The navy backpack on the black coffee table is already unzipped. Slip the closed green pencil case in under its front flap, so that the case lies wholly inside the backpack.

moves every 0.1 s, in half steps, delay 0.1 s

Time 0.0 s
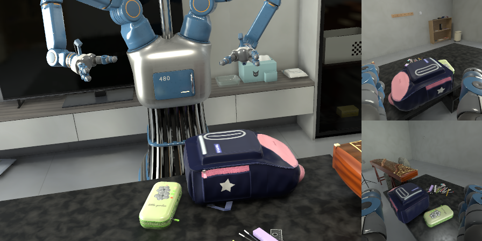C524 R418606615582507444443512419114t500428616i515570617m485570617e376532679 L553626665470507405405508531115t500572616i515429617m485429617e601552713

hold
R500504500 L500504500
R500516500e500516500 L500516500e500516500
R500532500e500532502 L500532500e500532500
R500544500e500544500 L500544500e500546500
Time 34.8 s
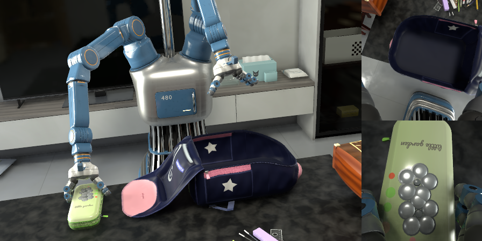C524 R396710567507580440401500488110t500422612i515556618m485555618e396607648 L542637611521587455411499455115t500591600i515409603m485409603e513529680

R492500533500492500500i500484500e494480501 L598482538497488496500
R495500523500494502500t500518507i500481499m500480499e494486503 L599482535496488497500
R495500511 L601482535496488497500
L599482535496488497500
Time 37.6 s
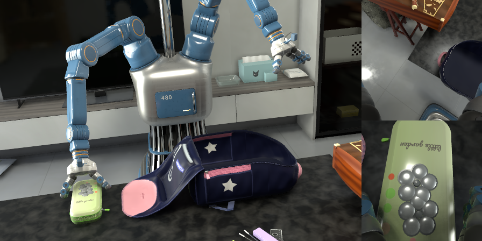C524 R395710573510580441402500483114t500417608i515576614m485576614e396602648 L598627632537582456423500436115t500591600i515409603m485409603e545524694

hold
Rt500502501
R504500497502498500500e502504498
R509500491508498499500e506506497
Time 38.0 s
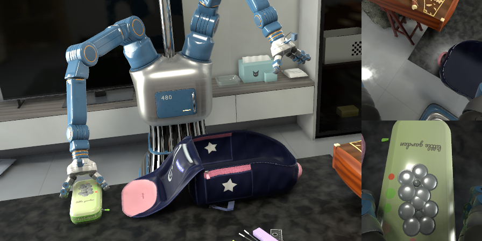C524 R395710573510580441402500483114t500422611i515577614m485576614e396602648 L598627632537582456423500436115t500591600i515409603m485409603e545524694

R506500485512502500500e517504494
R501500480513504504500e555504475
R505502477515502504500
R509498475514500502500
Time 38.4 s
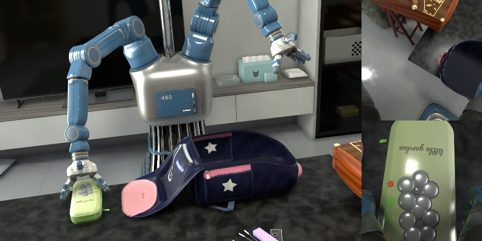C524 R395711570509584447401500483114t500422611i515577614m485577614e402604645 L598627632537582456423500436115t500591600i515409603m485409603e545524694

R509496475514502502500
R508498483512502502500
hold
hold
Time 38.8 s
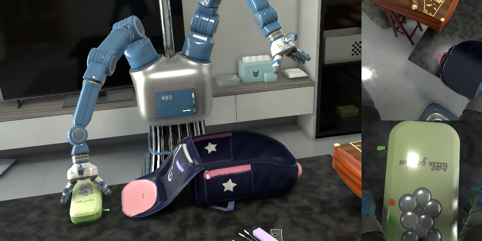C524 R397711565508590456401500483114t500422611i515577614m485577614e417609641 L598627632537582456423500436115t500591600i515409603m485409603e545524694

R498498500
hold
Rt500505503i500494503m500494503
hold
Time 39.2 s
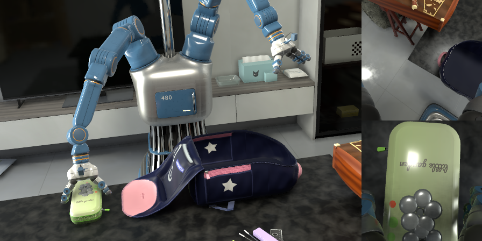C524 R398710565508590457401500483114t500422611i515577614m485576614e417609641 L598627632537582456423500436115t500591600i515409603m485409603e545524694

Rt500505503i500494503
Rt500505503i500495502m500495502
Rt500509502
Ri500494501m500494501
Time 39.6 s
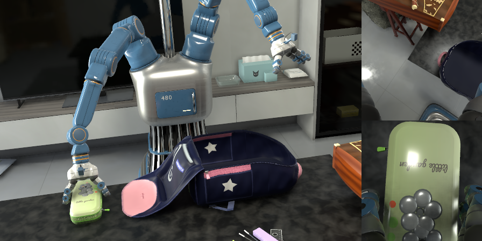C524 R398710565508590456401500483114t500428615i515570617m485570617e417609641 L598627632537582456423500436115t500591600i515409603m485409603e545524694

Ri500495500m500495500
Rt500505500i500496500m500495500
Rt500499500i500496499m500502499
Ri500496500m500503500
Ri500496500
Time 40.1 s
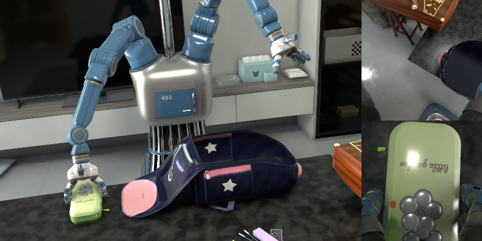C524 R398710565508590456401500483107t500434616i515563618m485566617e417609641 L598627632537582456423500436115t500591600i515409603m485409603e545524694

Rt500504501i500498500m500496501
Rt500513503i500492502m500489503
Rt500521503i500486502m500482503
Rt500522503i500482503m500483503
Rt500521502i500481502m500484502
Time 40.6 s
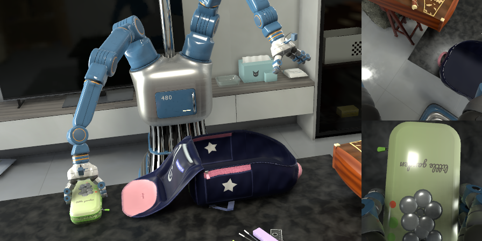C524 R398710565508590456401500483102t500437617i515561618m485563618e417609641 L598627632537582456423500436115t500591600i515409603m485409603e545524694

hold
hold
R500486500
R500472500
R502462500
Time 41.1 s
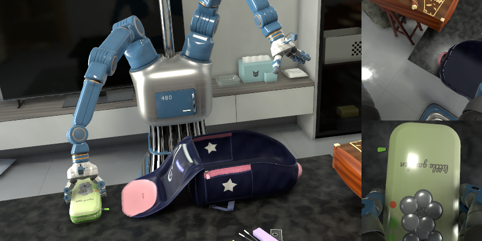C524 R398709565508590456401500483100t500438617i515561618m485562618e417608641 L598627632537582456423500436115t500591600i515409603m485409603e545524694

R500460502
R500462500
R500468500
R500480502
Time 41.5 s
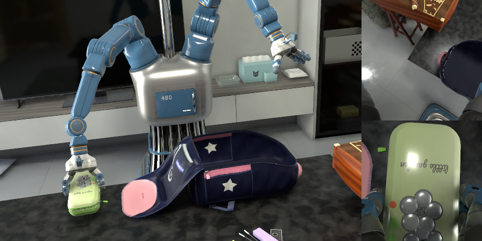C524 R398701565508590456401500483100t500438617i515561618m485562618e417599640 L598627632537582456423500436115t500591600i515409603m485409603e545524694

hold
hold
hold
R514478502500494500500
R531454504500488500500
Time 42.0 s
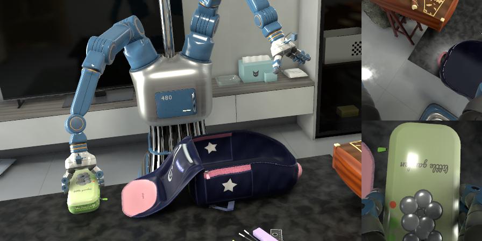C524 R398699565508590456401500483100t500438617i515561618m485562618e417597640 L598627632537582456423500436115t500591600i515409603m485409603e545524694

R543432506498482500500
R552422511498478500500
R556418511498476498500
R558418511498474498500e522426513
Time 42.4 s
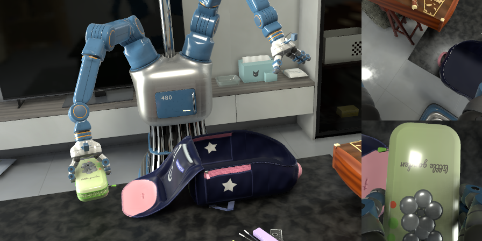C524 R406686567513589457404500471100t500438617i515561618m485562618e419582640 L598627632537582456423500436115t500591600i515409603m485409603e545524694

R558418511498474498500
R562422510500476498500
R572434511500476500500
R582448513500476500500
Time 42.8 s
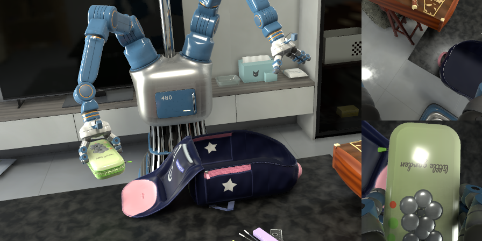C524 R419669569522588458411500454100t500438617i515561618m485562618e424566644 L598627632537582456423500436115t500591600i515409603m485409603e545524694

R589458515500478498500
R591462516500478498500
R593464516500478500500
R593464516500478500500
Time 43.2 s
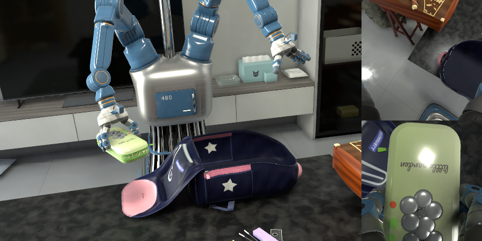C524 R438659572529588463421500439100t500438617i515561618m485562618e431557648 L598627632537582456423500436115t500591600i515409603m485409603e545524694

R591464514500478498500
R591464516500476498500
R593466516498478500500e546482514
R595472516498480500500e550488512
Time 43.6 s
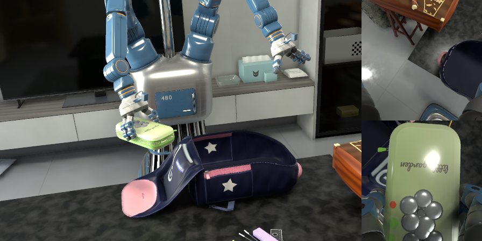C524 R459651576536588468433500426100t500438617i515561618m485562618e440552651 L598627632537582456423500436115t500591600i515409603m485409603e545524694

R595486516500482498500i501480501m500485502e547498508
R595498516500484498500
R599504515500486500500
R599504515500486500500
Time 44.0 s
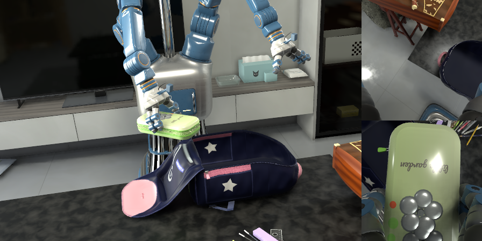C524 R480648579540587473444500417100t500438617i515561618m485561618e450551653 L598627632537582456423500436115t500591600i515409603m485409603e545524694

R599506515500486498500
R599506515500486498500
R599506515500488500500
R597506516500488500500
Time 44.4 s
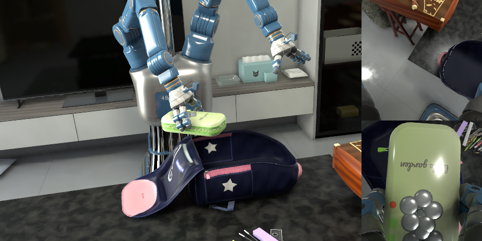C524 R502650582543587477453500412100t500438617i515561618m485561618e462555654 L598627632537582456423500436115t500591600i515409603m485409603e545524694

R597506516498486500500
R595508516498486498500
R587518515500490498500
R570532511500492500500
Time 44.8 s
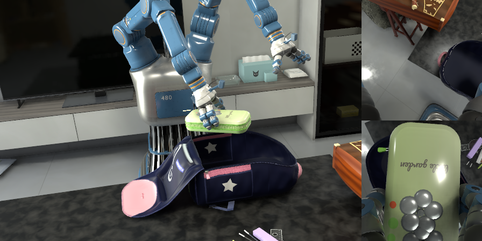C524 R523652586545587481462500407100t500438617i515561618m485561618e473562656 L598627632537582456423500436115t500591600i515409603m485409603e545524694

R545556508
R527574505500498498500e521560493
R516582502e515566490
R514582502
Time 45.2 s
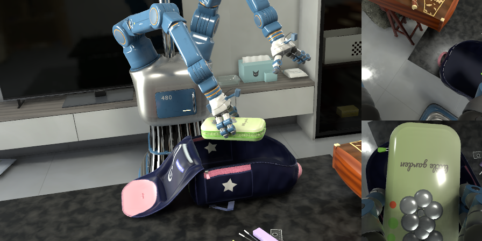C524 R535664588546587484466500406100t500438617i515561618m485561618e480574655 L598627632537582456423500436115t500591600i515409603m485409603e545524694

R510580503
R506578503
R502576500
R502572500
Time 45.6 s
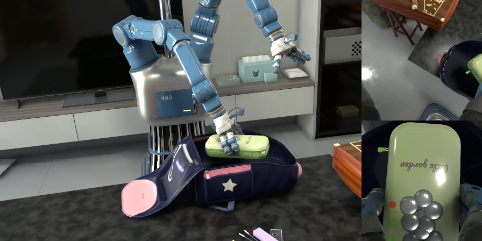C524 R537682588546587484466500406100t500438617i515561618m485561618e482590653 L598627632537582456423500436115t500591600i515409603m485409603e545524694

R500570500
R500566502
R498554502
R498540500
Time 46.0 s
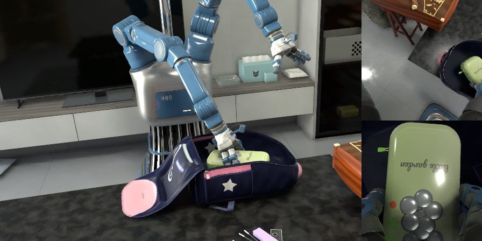C524 R538698588546587484466501406100t500438617i515561618m485561618e481606652 L598627632537582456423500436115t500591600i515409603m485409603e545524694

R500528498
R500520500
R500510500
hold
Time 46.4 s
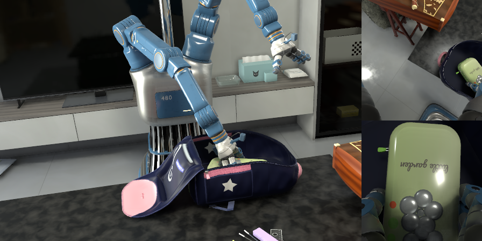C524 R538705588547587484466500406100t500438617i515561618m485561618e479616653 L598627632537582456423500436115t500591600i515409603m485409603e545524694

hold
Rt500514502i502485502m500488503
Rt500505501i501495501m500496501
Rt500499500i500501500m500501500
Ri500501500m500501500
Rt500499500i500502500m500501500
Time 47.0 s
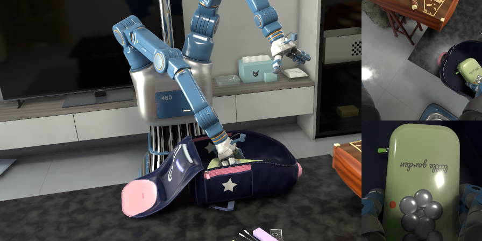C524 R538705588546587483466500406102t500437616i515562618m485563618e479616654 L598627632537582456423500436115t500591600i515409603m485409603e545524694

Rt500499501i500502501m500502501
Rt500495501i500506501m500505501
Rt500492499i500511498m500510498
Rt500488494i500510496m500513494
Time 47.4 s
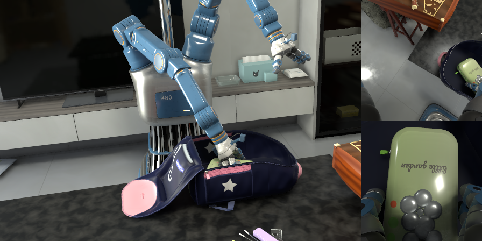C524 R538705588547587483466500406110t500433617i515566618m485567618e479616654 L598627632537582456423500436115t500591600i515409603m485409603e545524694

Rt500491495m500511494
Rt500495497m500504498
Rm500499500
hold
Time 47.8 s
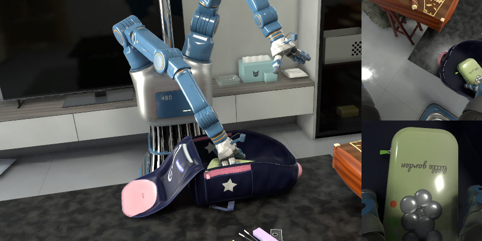C524 R538705588547587483466500406114t500422612i515575615m485578613e479616654 L598627632537582456423500436115t500591600i515409603m485409603e545524694

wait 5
R500496500
R500478500
R500458500
R498438500
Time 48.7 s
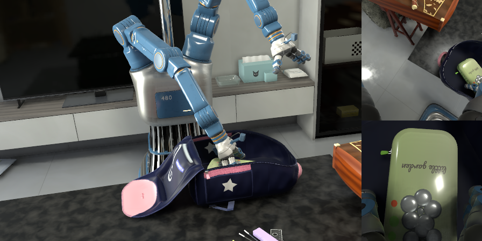C524 R538704588547587483466501406114t500422612i515576614m485576614e480614653 L598627632537582456423500436115t500591600i515409603m485409603e545524694

R496426503
R492412503
R489406508
R487402508e502402512
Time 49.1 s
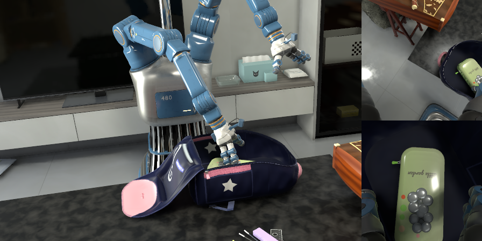C524 R537688588547587483466500406114t500422612i515576614m485576614e481594651 L598627632537582456423500436115t500591600i515409603m485409603e545524694

R487404506e500412518
R488416504e496428517
R490434503e494446513
R496462503
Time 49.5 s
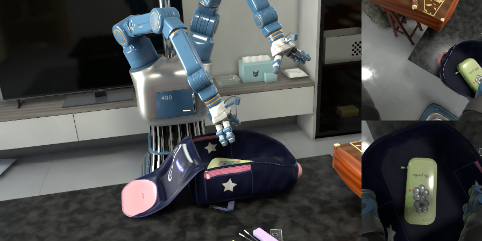C524 R534668590547587483466500406114t500422612i515576614m485576614e480575654 L598627632537582456423500436115t500591600i515409603m485409603e545524694

hold
hold
hold
R479490511494500499500t500504502i500498501m500498501
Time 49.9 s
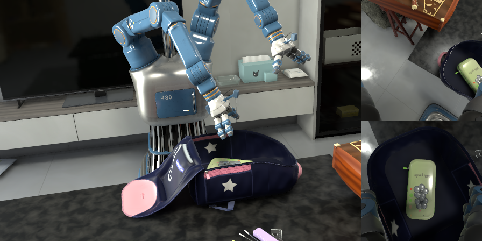C524 R533663590547587483466500406114t500422612i515576614m485576614e479571655 L598627632537582456423500436115t500591600i515409603m485409603e545524694

R455482524488502498500t500508504i500492503m500492503
R432476537485502496500t500512503i500489503m500489503
R421474545481502496500t500510502i500490502m500490502
R418472549481502496500t500512501i500488501m500488501
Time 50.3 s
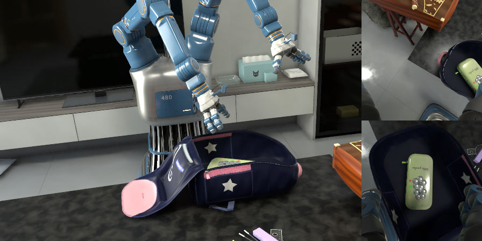C524 R522659596548584474464492407114t500431616i515568617m485568617e469560654 L598627632537582456423500436115t500591600i515409603m485409603e545524694

R416472549482500498500t500512500i500487500m500487500
R415474547479500497500t500511500i500488500m500488500e322510481
R417480545479502495500t500511500i500488500m500488500e342524496
R419500541479502495500t500511500i500488500m500487500e361544500
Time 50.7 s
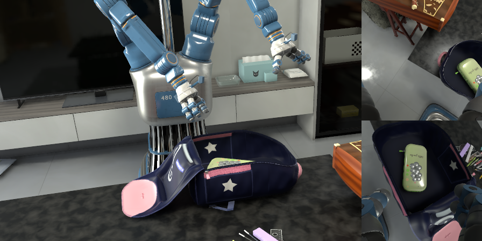C524 R504653606550577461463478410087t500444616i515554617m485554617e432555649 L598627632537582456423500436115t500591600i515409603m485409603e545524694

R416524537481500496500t500511500i500488500m500488500
R416536535481502494500t500502500i500499500m500499500
R414542535481502494500t500507499i500494500m500494500
R414544535481502494500t500503500i500496500m500496500
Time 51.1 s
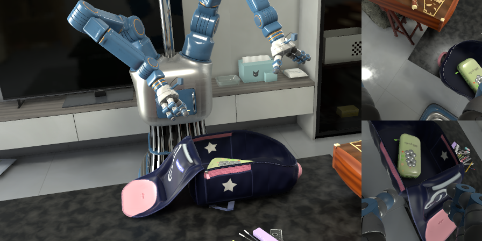C524 R485658614551569449461466415069t500453616i515545617m485545617e404566650 L598627632537582456423500436115t500591600i515409603m485409603e545524694

R416546535481502494500t500505500i500495500m500495500
R420548535481502494500t500506499i500495499m500495499
R426550532479502495500t500502500i500498500m500499500
R448564519479502495500m500499500e432610551
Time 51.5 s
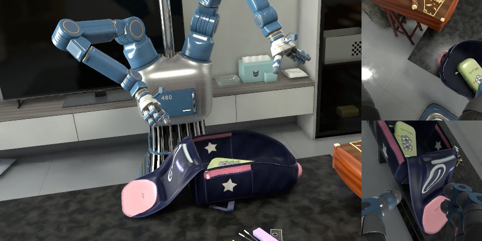C524 R466668622553558438458455421057t500459616i515540617m485540617e382583658 L598627632537582456423500436115t500591600i515409603m485409603e545524694

R474580505481502496500e461620537
R493588495483502496500e484624530
R501588492483500496500
R504582487488500498500
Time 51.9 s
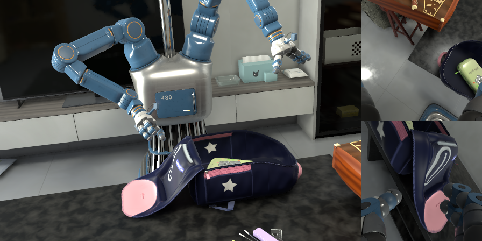C524 R461685622554547430455446429058t500459616i515540617m485540617e372608667 L598627632537582456423500436115t500591600i515409603m485409603e545524694

R508572485494500499500
R510554485
R508538487
R507520493500500500500
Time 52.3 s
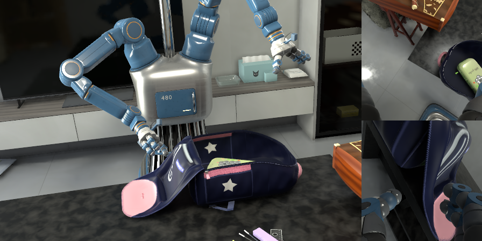C524 R463699619554543428455443431058t500459616i515540617m485539617e375625670 L598627632537582456423500436115t500591600i515409603m485409603e545524694

hold
hold
hold
R502502482t500502500i500498500m500498500
R505504463498502502500t500505500i500495500m500495500
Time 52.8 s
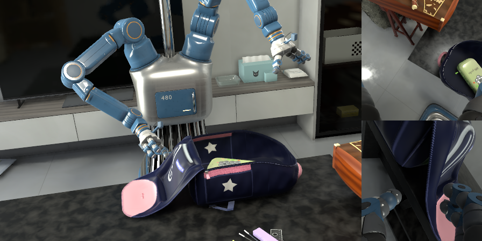C524 R464701618554543428455443431058t500459616i515540617m485539617e377627670 L598627632537582456423500436115t500591600i515409603m485409603e545524694

R510506450t500502500i500499500m500499500
R511508444501500504500t500508498i500494499m500494499
R507508445499500506500t500502500i500499500m500499500
R500508452497500510500t500507498i500494499m500495499
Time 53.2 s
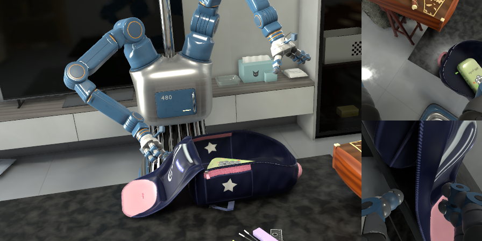C524 R466703608553544428456442432051t500463616i515537617m485536617e382627665 L598627632537582456423500436115t500591600i515409603m485409603e545524694

R479510464496500519500t500499501i500499501m500500501
R461512477495500527500
R452512484494502531500
R448510487492502531500i500501500
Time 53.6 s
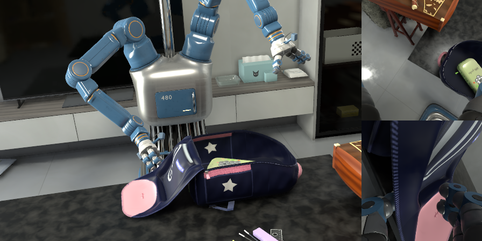C524 R462705600547549426464434434046t500465616i515534618m485535617e386623659 L598627632537582456423500436115t500591600i515409603m485409603e545524694

R448504485492502531500
R448502485494502531500
R452502486495502527500
R462502491495500521500
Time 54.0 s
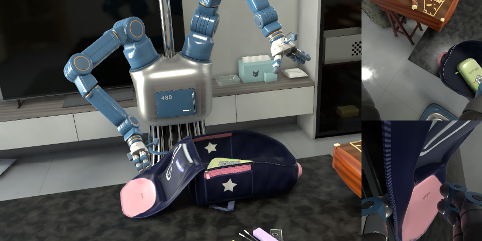C524 R450707596534554423480424438048t500464616i515535618m485535618e388616655 L598627632537582456423500436115t500591600i515409603m485409603e545524694

R479500495498500512500
hold
R500498500
hold
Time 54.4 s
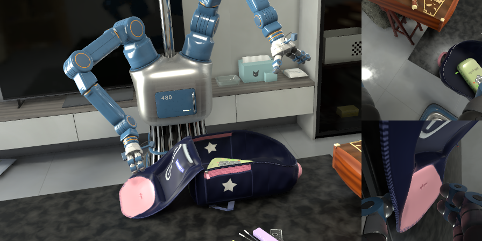C524 R445707595528556422488421440048t500464616i515535618m485535618e389613654 L598627632537582456423500436115t500591600i515409603m485409603e545524694

Rt500504500i500497500m500496500
Rt500506500i500494500m500494500
hold
Rt500506500i500494500m500494500
Rt500506500i500494500m500494500
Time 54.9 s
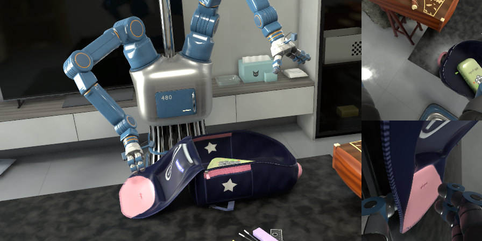C524 R445707595528556422488421440040t500468616i515531618m485531618e389613654 L598627632537582456423500436115t500591600i515409603m485409603e545524694

Rt500506500i500494500m500494500
Rt500506500i500494500m500494500
Rt500506500i500494500m500494500
Rt500506499i500494499m500494499
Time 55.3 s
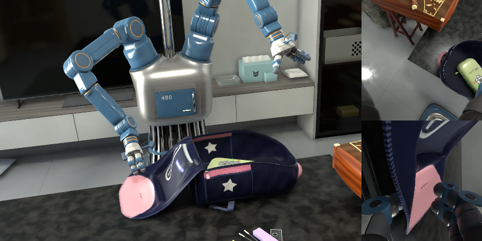C524 R445707595528556422488421440028t500475616i515525618m485525618e389613654 L598627632537582456423500436115t500591600i515409603m485409603e545524694

Rt500506499i500494499m500494499
Rt500506500i500494500m500494500
Rt500505500i500495500m500495500
Rt500505500i500495500m500495500
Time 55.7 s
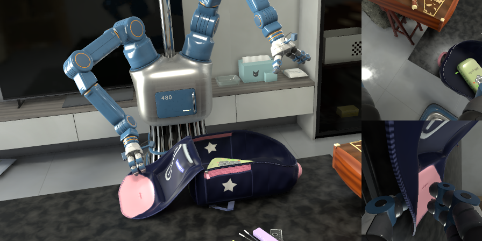C524 R445707595528556422488421440015t500481616i515519617m485519617e389613654 L598627632537582456423500436115t500591600i515409603m485409603e545524694

Rt500506500i500493502m500493502
Rt500506500i500493503m500493503
Rt500506500i500492501m500492501
Rt500506499i500492498m500492498
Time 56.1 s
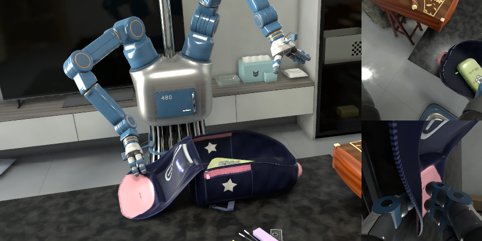C524 R445707595528556422488421440004t500487617i515514620m485514621e389613654 L598627632537582456423500436115t500591600i515409603m485409603e545524694

Rt500506499
Rt500506500i500495498m500495498
Rt500503499m500497498
Rt500501498m500501500
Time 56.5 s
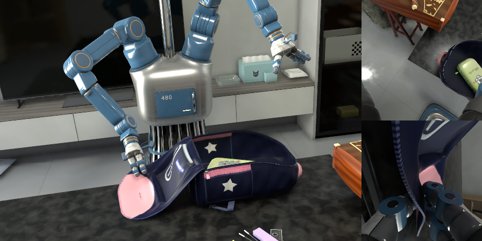C524 R445707595528556422488421440000t500491618i515509620m485508620e389613654 L598627632537582456423500436115t500591600i515409603m485409603e545524694

hold
hold
Rt500507497m501497499
Rt500514492i500493496m501491495
